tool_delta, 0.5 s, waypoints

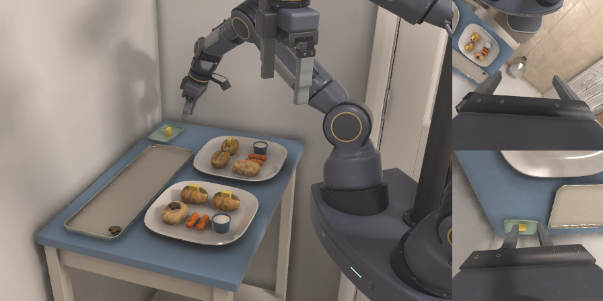R -117 665 1535, -30 95 8, -27 -1 -96, 39. L 92 284 779, 0 100 0, 34 0 -94, 110. Base. Camera 766, 0 46 89, 100 -1 0

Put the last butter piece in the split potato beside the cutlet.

R430477537499505496500 L500500500 B500500500
